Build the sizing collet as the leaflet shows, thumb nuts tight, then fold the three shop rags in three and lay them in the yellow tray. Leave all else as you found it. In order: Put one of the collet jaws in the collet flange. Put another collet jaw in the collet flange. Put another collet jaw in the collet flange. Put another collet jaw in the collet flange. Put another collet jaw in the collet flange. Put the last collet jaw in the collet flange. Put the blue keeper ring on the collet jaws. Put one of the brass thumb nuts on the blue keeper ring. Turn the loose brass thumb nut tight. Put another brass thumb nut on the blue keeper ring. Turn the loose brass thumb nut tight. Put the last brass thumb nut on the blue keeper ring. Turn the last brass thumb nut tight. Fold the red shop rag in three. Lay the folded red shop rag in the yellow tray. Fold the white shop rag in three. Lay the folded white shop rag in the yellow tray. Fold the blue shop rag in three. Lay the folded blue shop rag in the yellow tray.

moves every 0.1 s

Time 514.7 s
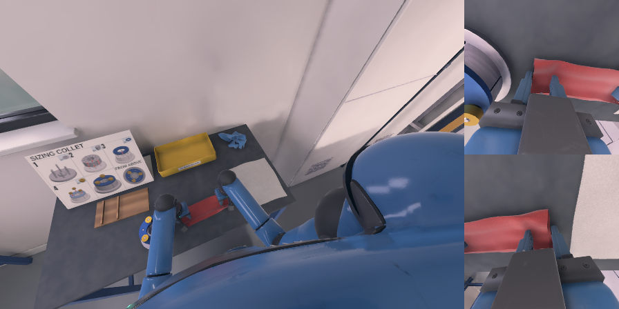C555 R490712325493600497590508543033e543654264 L442712304508600504590491544032e445654222

R495503497499500503500 L505503503
R495503498499500503492 L505502503501500498492
R494503497498500503500 L505503503
R494503498498500502492 L504502502501500498492
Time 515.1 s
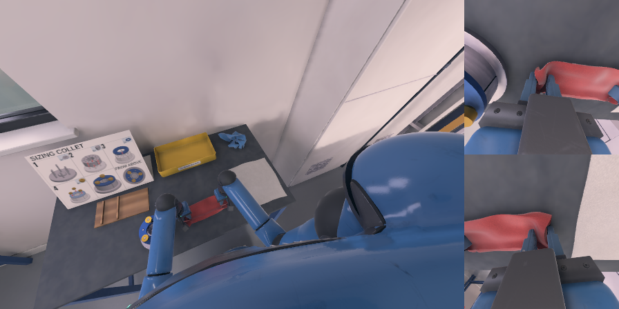C555 R488712324490599495590511543020e543654264 L444712305509599505589489544017e444654222

R494503498499500502500 L504503503
R495503498499500502492 L503503502501500498493
R496503498 L503503502
R499502500499500501495 L501503501500500499496
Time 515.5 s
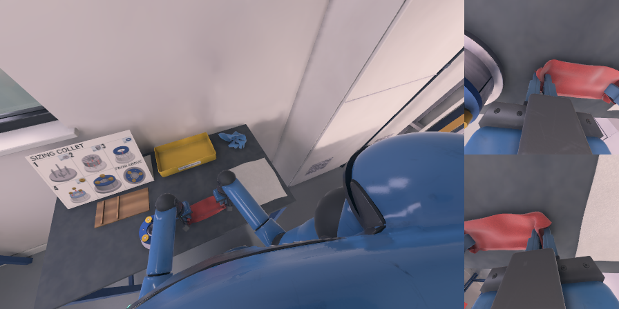C555 R487712324489599495589512543008e543654264 L445712305512599506589487543010e445654222

R499503500
L501503500500500500496
hold
R499503500500500500497
hold
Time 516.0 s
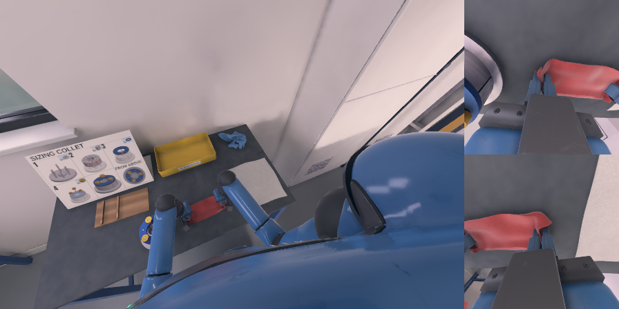C555 R487712324488599495589513543008e543654264 L445712305511599506589487543010e445654222

R499503500500500500497
hold
R499502500 L500502501
R499499500 L500499501
R499493500500500500500 L500493501500500501500
R499484502501500499497 L499483502500500502500
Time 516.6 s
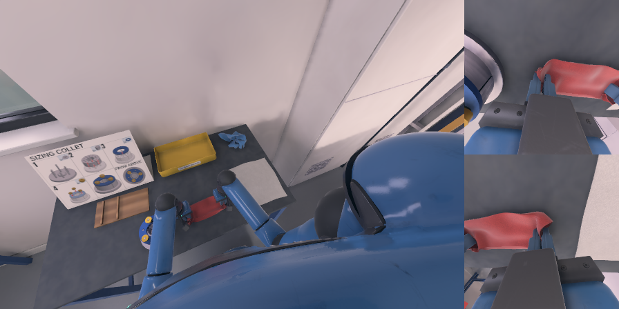C555 R487710323488599495589513543007e543654263 L445710305511599506589488543009e445654222

R498477505503500499500 L498477505501500503500
R495477511504501500500 L495478512502500503500
R492481517504501500500 L492481518503500503500
R491484521503500500500 L491483521503501503500
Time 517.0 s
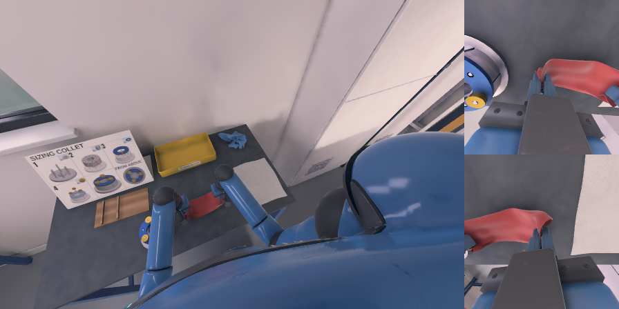C555 R485701328489599500590510543007e541654267 L443701310506599509590490543009e444654226

R490485522504500500500 L490485523503501502500
R490485522504501501500 L490486522503500502500
R490485521504501501500 L490485521503500503500
R491485521504500500500 L490485522503500503500
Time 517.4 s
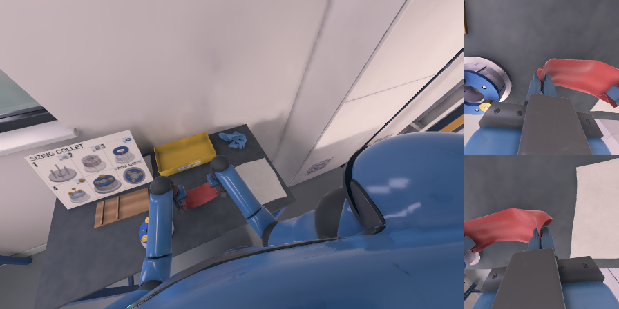C555 R481695337488599505590509542007e536653273 L440695318503599512590492542009e444653234

R490486522504500500500 L491486522503500503500
R490488523503501501500 L490488523
R490489523502501501500 L489489524502500501500
R489489523502500500500 L489489524502500501500
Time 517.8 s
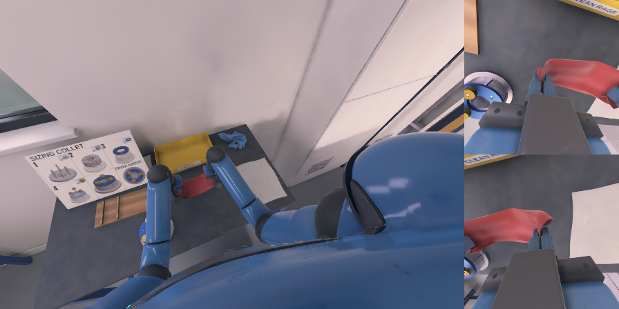C555 R476688348487599510590507542007e530651281 L434688330500599516591493542009e442651244

R489489523502500500500 L489489523
R490490523502500500500 L490489523501501501500
R490490523502500500500 L490490523502501501500
R489489523 L490490523502500501500
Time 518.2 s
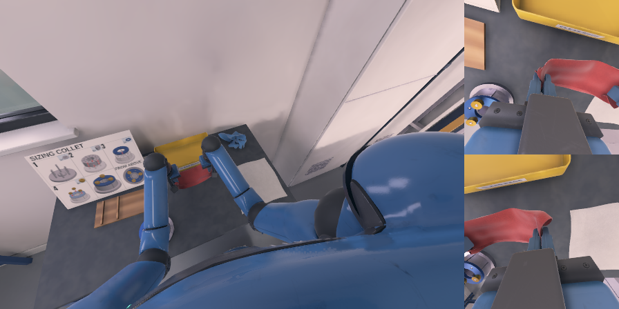C555 R471684358487598513590506542007e524648289 L429684341499598518591494541009e441648254

R489489523502501501500 L489489524
R490490523 L489489524501500501500
R490490523502500500500 L489490523502500501500
R489490523502500500500 L490491523502500501500
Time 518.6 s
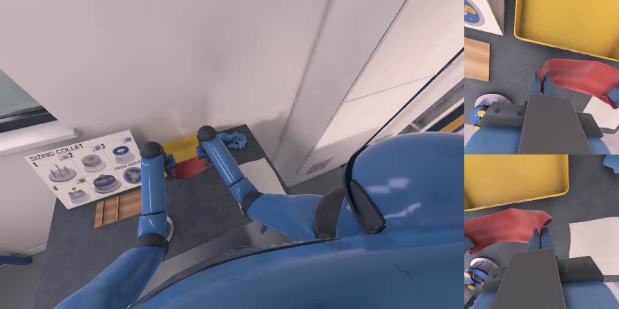C555 R467680368487598515591506542007e519643297 L425680350497598519591494541009e438643263

R489491524 L490491524501500501500
R490492524 L489492524
R490494524 L489494524
R489495524 L489495525
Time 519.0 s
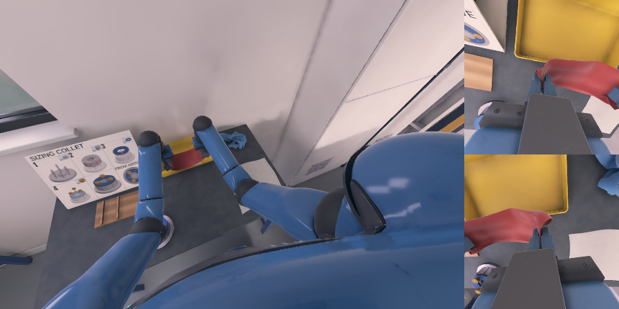C555 R462676380487598516591506542007e514636306 L420676362496598520591495541009e436637274

R489495524 L489495525
R489495524500501500500 L489495524500500500500
R489495524 L490495524
R490495524 L490496524500501500500
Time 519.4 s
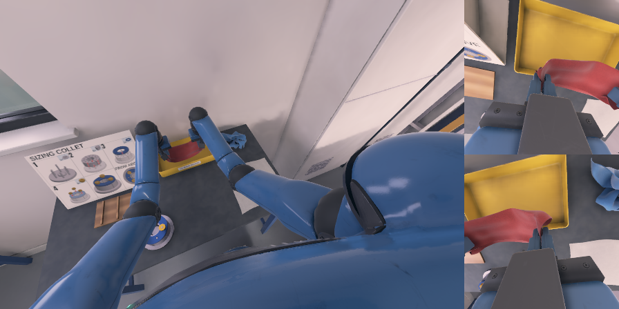C555 R457674391487598515591506541007e508627316 L415674373496598520591495541009e432627284

R490495524 L489496525
R489496524500500500500 L489495525500500500500
R490496522 L490495523
R493496516 L493496516
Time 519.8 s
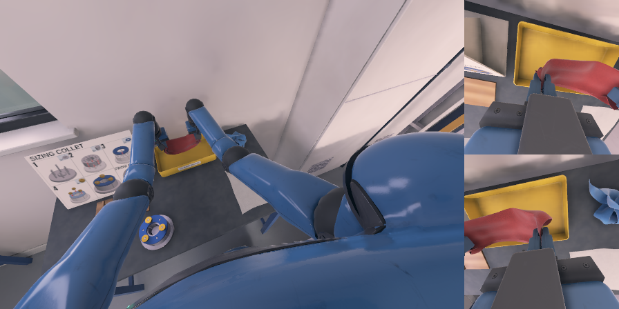C555 R452673401487598515591506541007e503614325 L410673384497598519591495540009e429613295

R496497509 L496497509
R498498503
hold
L500500499
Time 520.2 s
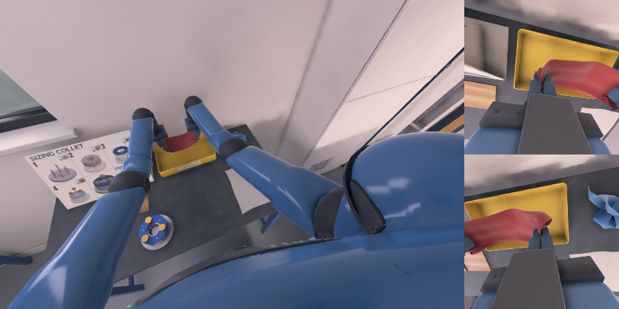C555 R451672404487598515591506541007e502609328 L409672387497598520591495540009e428609297

hold
hold
hold
R500503500e499500502 L501503500e499501501
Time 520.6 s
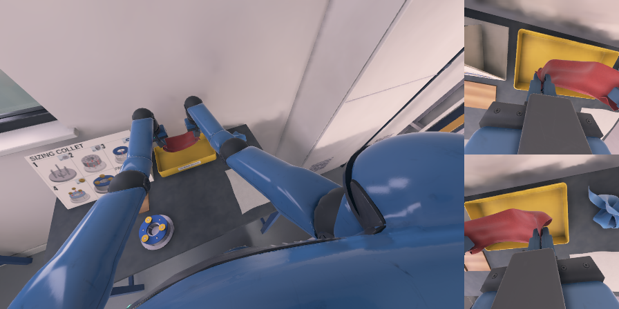C555 R451672404487598515591506541007e502609328 L409672387497598520591495540009e428609297

R501509500e499506502 L501508499e499507501
R501515500500500499500e499513501 L500515499e499513501
R500521500e499516501 L500521500e499516501
R499522500e499517501 L500523500e499517502
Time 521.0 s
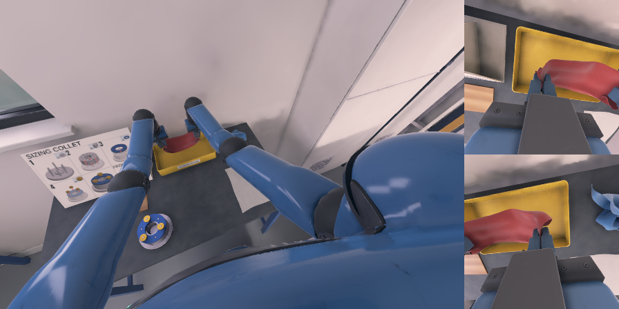C555 R451674404488598515591505541007e501608328 L409673387497598520591495540009e428608298

R500518500e500518500 L500519500e499517501
R500515500e500518500 L500515500e499517501
R500516500e500518501 L500515499500500500500e499517501
R500518500e500519501 L500517499e499518501
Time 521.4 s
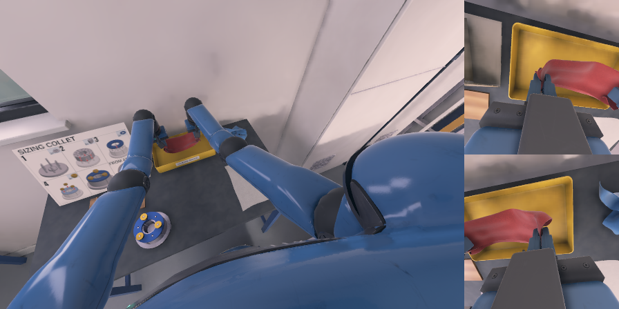C555 R451674404488598515591505541007e501608328 L409674387497598519591495540009e428608298

R500518500e500520500 L500519500e500519500
R500518500e500520500 L500519500e500519500
R500518500e500519500 L500518500e500519500
R500519500e500519500 L501518500e500519500
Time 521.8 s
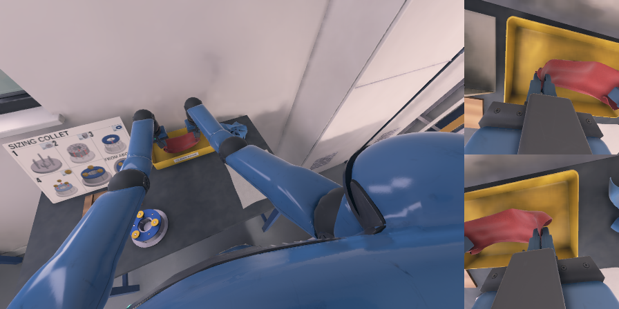C555 R451674404488598515591505541007e501608328 L409674387497598519591495540009e428608298

R500519499e500520500 L501519500e500519500
R500518499e500520500 L500519499e499519500
R500517500e500519500 L500516499e499519500
R500512500e501520500 L500512500e500520500
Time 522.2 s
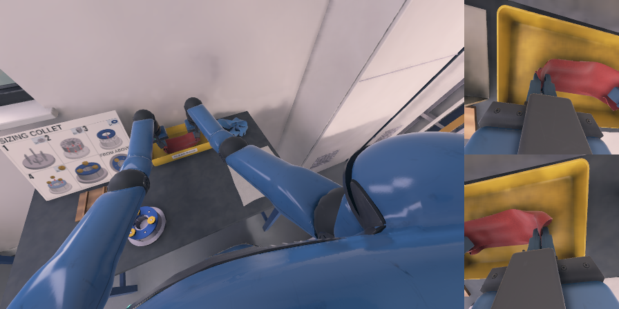C555 R451674404488598515591505541007e501608328 L409674387497598519591495540009e428608298

R500505500e501514500 L500506500e500513500
hold
hold
R501500499
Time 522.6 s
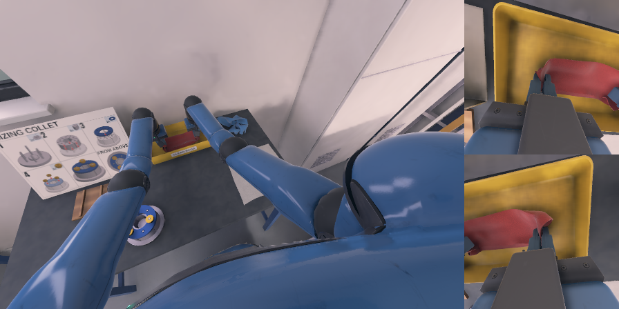C555 R451672404488598515591505541007e501608328 L409672387497598519591495540009e428608298

hold
hold
hold
R500501500
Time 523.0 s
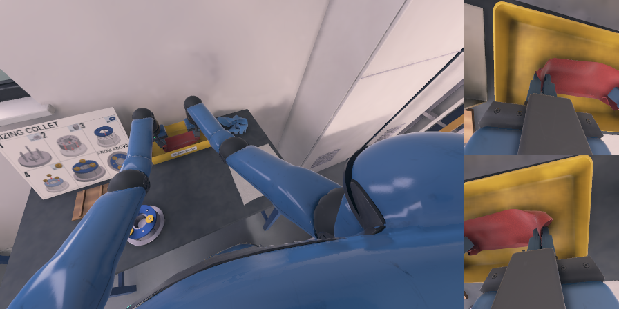C555 R451672404488598515591505541007e501608328 L409672387497598519591495540009e428608298

R501502500 L500501499
R501502500 L499503499500501499500
R501502500
R501502500 L499501500
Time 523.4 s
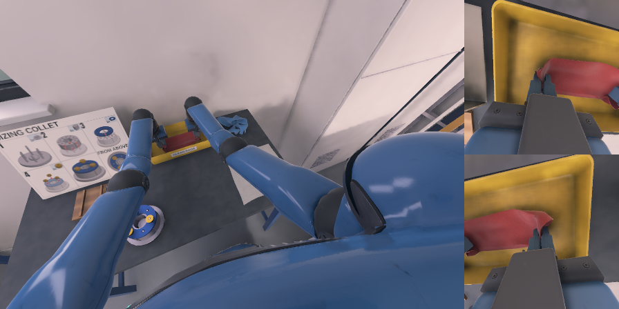C555 R451673404488598515591505541007e501608328 L408673387498598519592494539009e428608298

hold
L500500499
hold
hold
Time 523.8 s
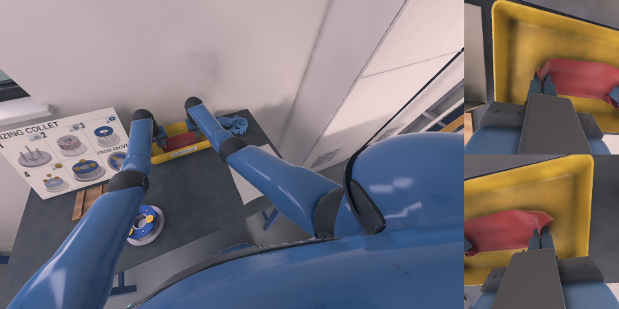C555 R451673404488598515591505541007e502608328 L408673387498598519592494539009e428608298

hold
hold
R500500500500501500540 L500500500500500500540
R500500499500501500540
R500499499500500500540
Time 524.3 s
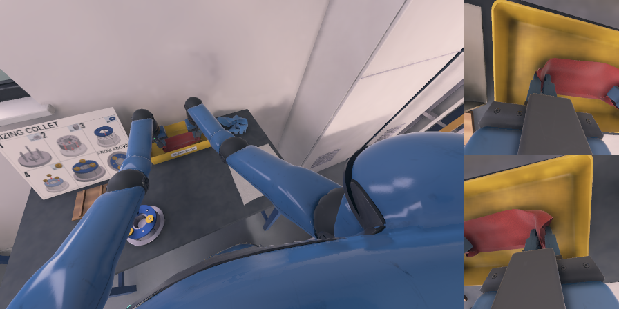C555 R451673404488598515591505540025e502608328 L408673387498598519592494539009e428608298

R500499500500499500533
hold
hold
hold
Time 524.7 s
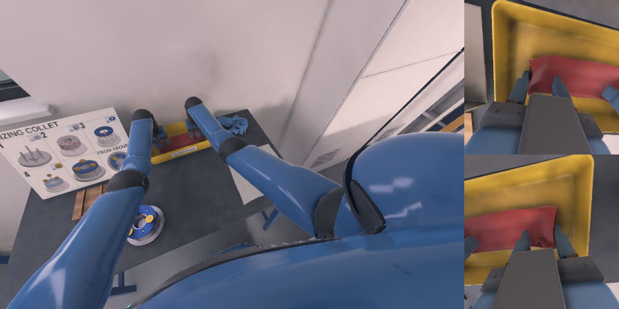C555 R451673404488598515591505541051e502608328 L408673387498598519592494539049e428608298

hold
hold
R501500500 L499499499
R503499500 L498499499500499501500
R504498501500501500500 L496499498
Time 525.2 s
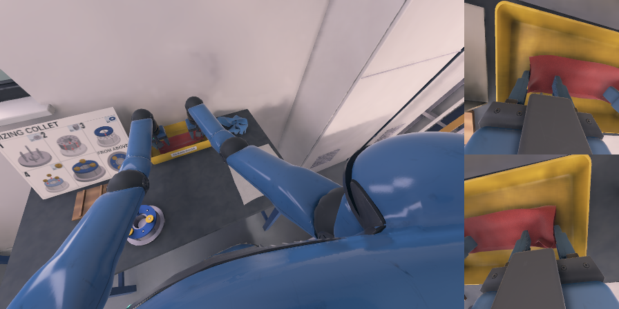C555 R452673404488598515591505541051e502609328 L408673387497598519592495540049e428608298

R505499502 L496499498
R506499502501500499500 L495498498500500501500
R505498501 L495498498
R503498501 L496499498
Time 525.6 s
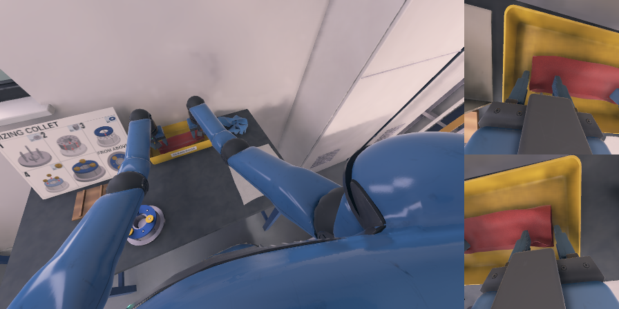C555 R454673405488598516591504541051e503610328 L406672386496598519591496540049e427609297

R502499501
L500500499499499501500
L500500500
L500499500500500500500
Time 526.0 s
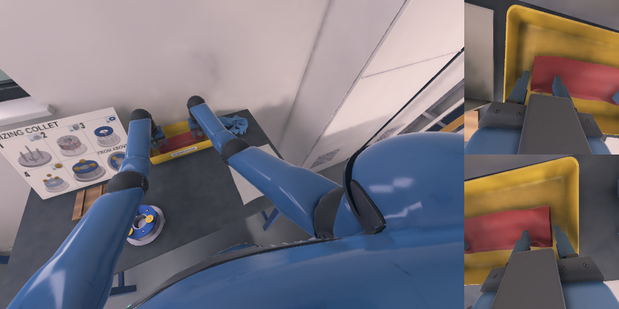C555 R454672405489598516591504541051e503610328 L405672386495598518591497541049e427609297

hold
hold
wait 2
R500499500 L500499500
R500495500e500495500 L500495500e500495500
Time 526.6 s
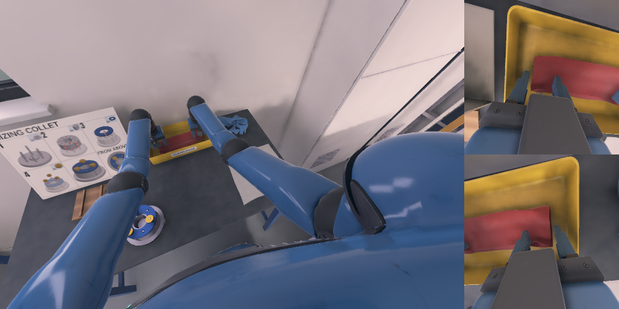C555 R454672406489598516591504541051e503610328 L405672385495598519591497541049e427609297

R500489500e500489500 L500489500e500489500
R500483499e500483500 L501483500e500484500
R501479499e500481500 L501479499e500481499
R501475499e500480500 L500475499e500481499
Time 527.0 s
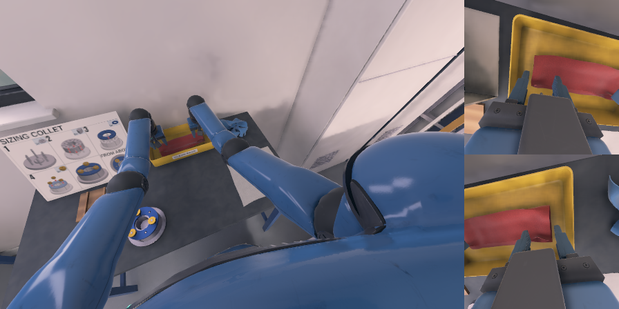C555 R454672405489598516591504541051e503609328 L405672386495598519591497541049e427608297

R501476499e500480500 L500476499e500481499
R500477500e500479500 L500477500e500480500
R500479500e499479500 L500479500e500480500
R500479500e499479500 L500479500e500480500
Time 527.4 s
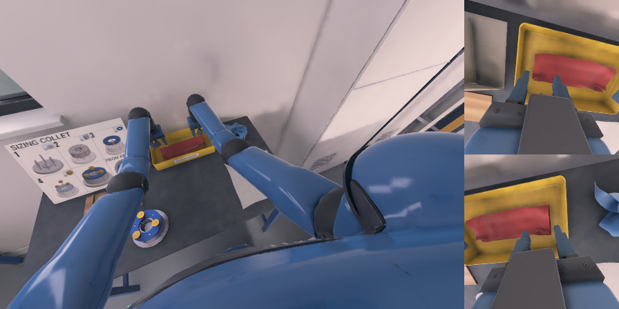C555 R454670406489598516591504541051e503610328 L405670386495598519591497541049e427609297

R500481499e499479500 L500481500e500480500
R500481499e499480500 L500481500e500480500
R500480500e500480500 L500480500e500480500
R500479500e500480500 L500479500e500481500
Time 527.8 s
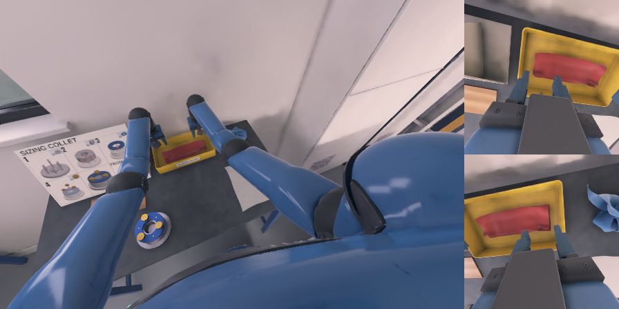C555 R454671405489598516591504541051e503610328 L405671386495598519591497541049e427609297

R500480500e500480500 L500480499e500481500
R500481500e500480500 L500481499e500481500
R501481499e500480500 L500481500e500481500
R501480499e500480500 L500480500e500480500
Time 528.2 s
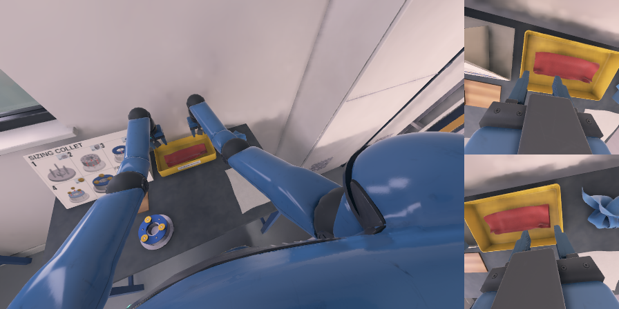C555 R454671406489598516591504541051e503609328 L405671385495598519591497541049e427608297

R500479500e500479500 L501479500e500480500
R500481500e499479500 L501481500e500480500
R500486500e499479500 L500485500e500480500
R500492499e499486500 L500492499e500486500
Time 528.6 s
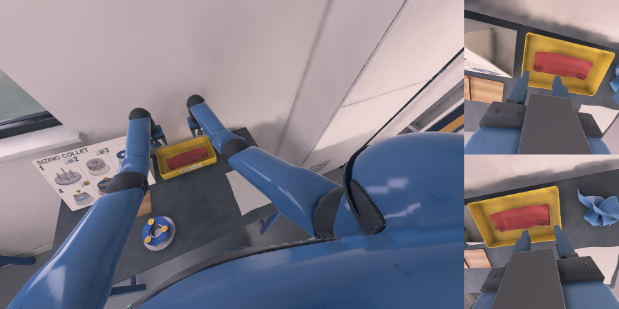C555 R454672406489598516591504541051e503610328 L405672386495598519591497541049e427609297

L500498499
hold
R500499501
hold
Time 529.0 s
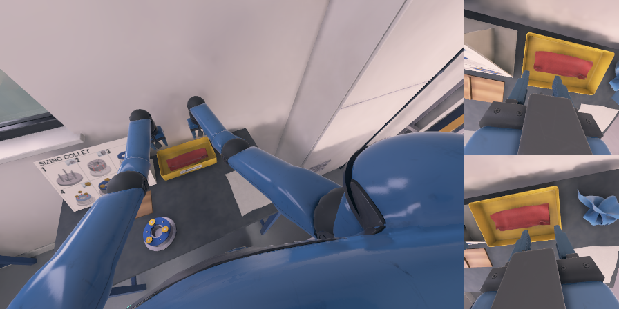C555 R454673405489598516591504541051e503610328 L405673385495598519591497541049e427609297

hold
B501499497
B503494485
B507486468
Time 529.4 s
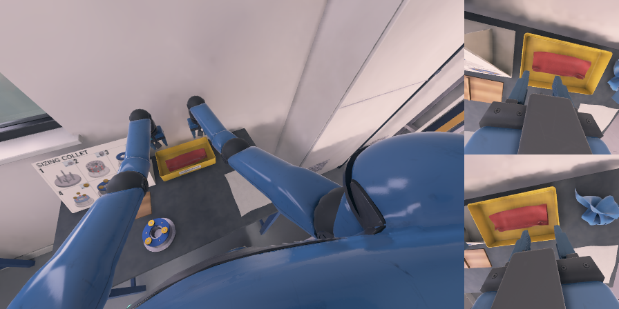C555 R455672406489598516591504541051e505610329 L405673386495598519591497541049e428609299

B511479453
B514474444
B514473442
B512476447
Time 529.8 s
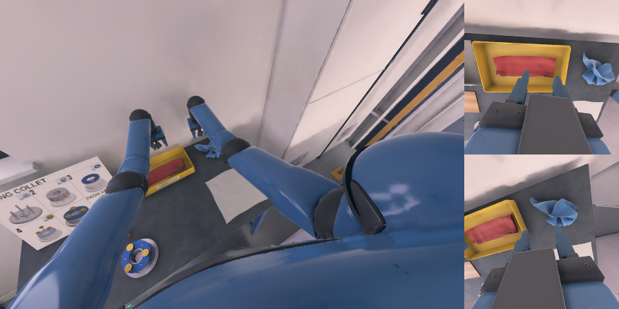C555 R454673405489598516591504541051e503610327 L405673385495598519591497541049e427609296

B509482458
B505490475
hold
hold
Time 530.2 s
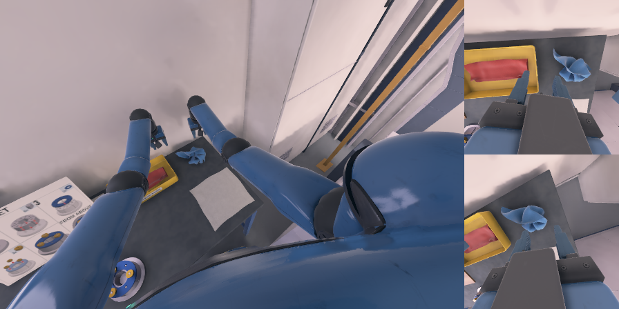C555 R454673405488598516591505541051e501610327 L404672385494598518591498541049e425609296

hold
hold
hold
hold
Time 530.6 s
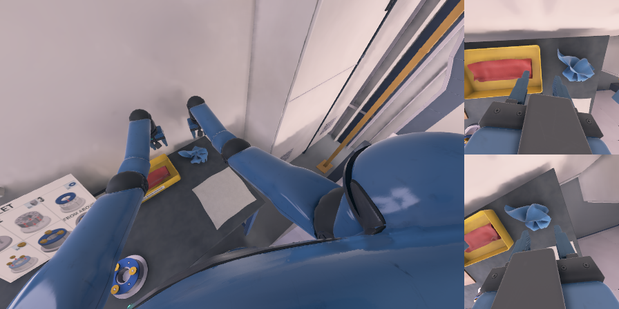C555 R455672406489598516591504541051e505610329 L406673386495598519591496541049e428609298

hold
hold
hold
hold
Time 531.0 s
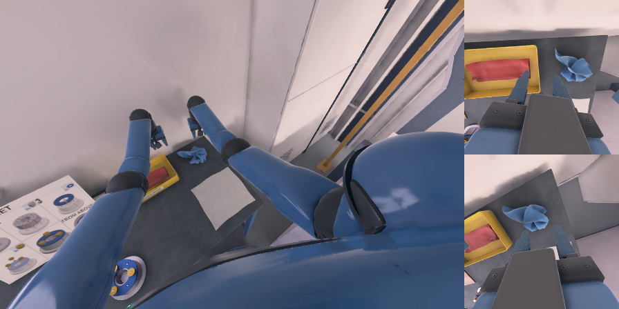C555 R454673405488598516591504541051e502610328 L405673385495598519591497541049e426609297

R503502496500498499492 L503502496499501501492
R509505493500495497500 L509504492498503502500
R516510487500492495500 L516508484496506503500
R521512480500488493500 L521511477495509504500
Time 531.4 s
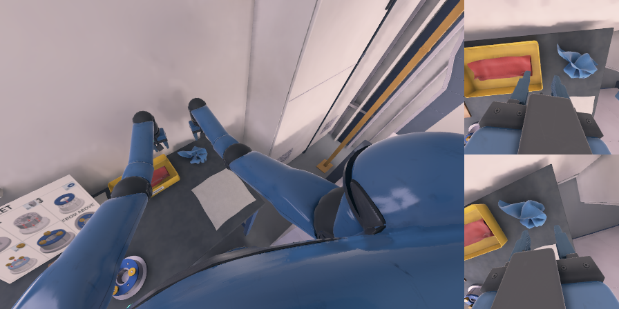C555 R458675402492598515588500547050e505615325 L409675381493599516593500536041e430615294

R523513476500486492500 L523512473495510504500
R523513476501487491500 L522512473495509505500
R522514477501487491500 L522513473494509505500
R522514478500486492500 L521513474494510504500
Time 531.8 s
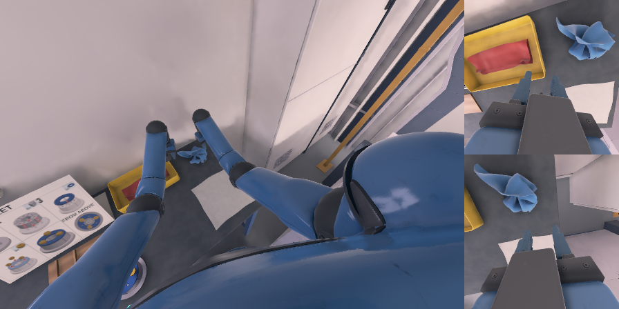C555 R468681392501599516576489564043e510628316 L419680370488599509597510522041e436626286

R523515478500486491500 L522513475494510504500
R523515479500487491500 L523513475494509505500
R522513479500486493500 L522512475494509505500
R520512479499486495500 L522512474495510504500
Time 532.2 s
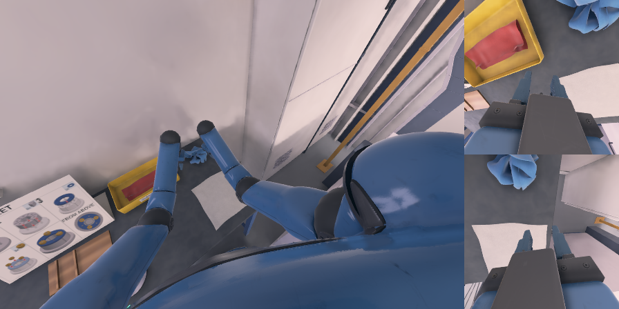C555 R477687384509598517561481577043e516638305 L427686360483598503598517508041e443634277

R519511481499485497500 L521512474496511502500
R517510483499484499500 L521513475498512500500
R516510484498485500500 L520512476499513498500
R517510484498485500500 L520512476499513498500
